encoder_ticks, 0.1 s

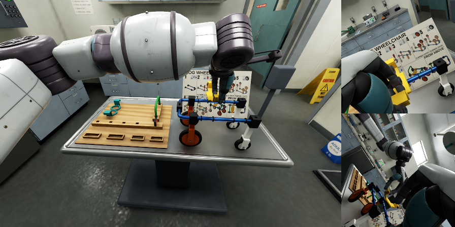R joints 36 52 49 105 126 -92 -69, 522 -538 302, 58 47 -67, 3 81 59, 46, tips 21 25 154, 29 91 154, 6 91 154. L joints 134 19 -84 109 56 -87 91, 721 -165 273, 12 -15 -98, -99 2 -13, 22, tips 22 -38 153, 33 -80 155, 9 -79 154. Torso joints 292. Base. Head 3 36. Camera 262 5 512, 81 4 -59, 5 -100 0
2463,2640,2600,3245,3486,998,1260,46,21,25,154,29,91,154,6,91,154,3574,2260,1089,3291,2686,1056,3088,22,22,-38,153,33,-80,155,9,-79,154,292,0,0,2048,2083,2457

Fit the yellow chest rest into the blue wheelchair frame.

2461,2637,2600,3245,3484,998,1258,46,21,25,154,29,90,154,6,91,154,3563,2194,1083,3270,2665,1036,3123,7,23,-48,151,33,-74,153,8,-75,152,294,0,0,2048,2081,2459
